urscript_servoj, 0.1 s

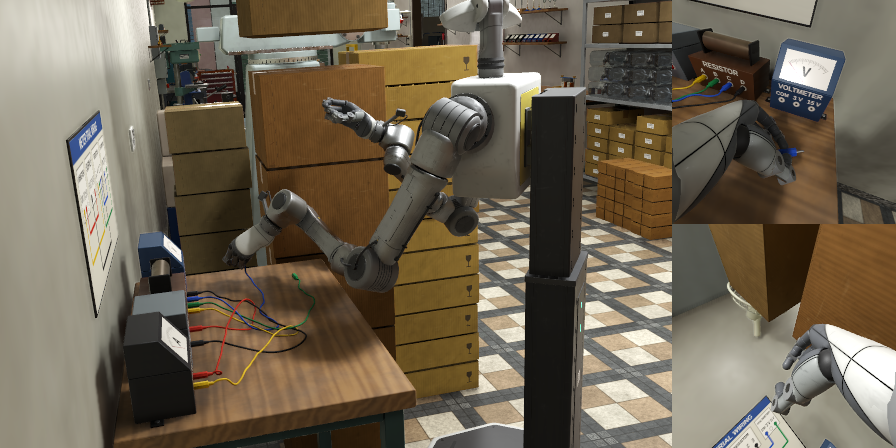R joints 19 12 -41 134 -38 -35 122, 500 20 460, 39 90 22, 78 -44 45, 12, tips 16 31 122, 18 71 124, 7 47 80, -11 43 71. L joints 24 13 -26 92 -16 -83 120, 720 209 57, 57 -31 -76, -30 -94 15, 0, tips 18 -38 122, 20 -61 124, 7 -48 68, -11 -47 61. Torso joints 796. Base. Camera -372 1701 656, 44 -86 -27, -89 -44 -6
servoj([0.3383, 0.2115, -0.7119, 2.3394, -0.6667, -0.6152, 2.1376]) # right
rq_move(227) # right
set_thumb([0.016, 0.031, 0.122]) # right
set_index([0.018, 0.071, 0.124]) # right
set_middle([0.007, 0.047, 0.080]) # right
set_ring([-0.011, 0.043, 0.071]) # right
servoj([0.4265, 0.2267, -0.4516, 1.6125, -0.2731, -1.4434, 2.0871]) # left
rq_move(254) # left
set_thumb([0.018, -0.038, 0.122]) # left
set_index([0.020, -0.061, 0.124]) # left
set_middle([0.007, -0.048, 0.068]) # left
set_ring([-0.011, -0.047, 0.061]) # left
set_torso([0.796])
set_base([0.000, 0.000, 0.0000])

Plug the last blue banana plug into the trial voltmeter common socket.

servoj([0.3396, 0.2120, -0.7121, 2.3400, -0.6657, -0.6165, 2.1373]) # right
rq_move(226) # right
set_thumb([0.017, 0.031, 0.122]) # right
set_index([0.018, 0.070, 0.124]) # right
set_ring([-0.011, 0.043, 0.072]) # right
servoj([0.4667, 0.2220, -0.4517, 1.5798, -0.2729, -1.5483, 2.2196]) # left
rq_move(255) # left
set_thumb([0.019, -0.047, 0.119]) # left
set_index([0.021, -0.053, 0.119]) # left
set_base([0.000, 0.000, -0.0002])
